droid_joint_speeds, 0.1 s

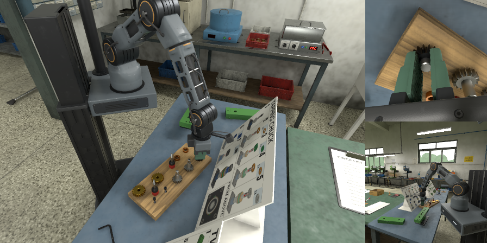R joints 60 49 102 0 30 -50, 290 -391 47, 0 1 -100, -17 -99 -1, 13. Torso joints 587. Base. Camera 80 -898 645, 21 75 -63, 97 -26 1

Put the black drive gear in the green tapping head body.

[0.00, -0.08, 0.03, 0.00, 0.05, 0.00, 1.00, 0.001, 0.000, 0.000, 0.00]
